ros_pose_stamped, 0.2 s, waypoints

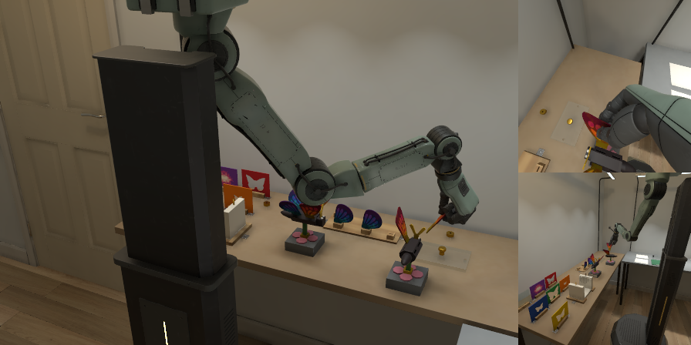R 508 -466 233, 37 43 -82, -7 -87 -49, 0, tips 20 48 148, 30 64 150, 8 64 149, -14 52 68. Base. Camera -949 -669 1015, 80 43 -42, 46 -89 -4
pose: {position: {x: 0.5081, y: -0.4663, z: 0.2325}, orientation: {x: -0.951, y: 0.083, z: -0.174, w: 0.243}}
gripper: {position: 0.0000}
thumb: {thumb_x: 0.0197, thumb_y: 0.0480, thumb_z: 0.1481}
index: {index_x: 0.0296, index_y: 0.0637, index_z: 0.1501}
middle: {middle_x: 0.0084, middle_y: 0.0645, middle_z: 0.1490}
ring: {ring_x: -0.0136, ring_y: 0.0521, ring_z: 0.0677}
base: {forward: 0.0000, left: 0.0000, turn_left: 0.000}

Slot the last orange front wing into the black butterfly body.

pose: {position: {x: 0.5048, y: -0.4575, z: 0.2052}, orientation: {x: -0.951, y: 0.095, z: -0.164, w: 0.244}}
thumb: {thumb_x: 0.0239, thumb_y: 0.0740, thumb_z: 0.1371}
index: {index_x: 0.0268, index_y: 0.0485, index_z: 0.1437}
middle: {middle_x: 0.0072, middle_y: 0.0535, middle_z: 0.1434}
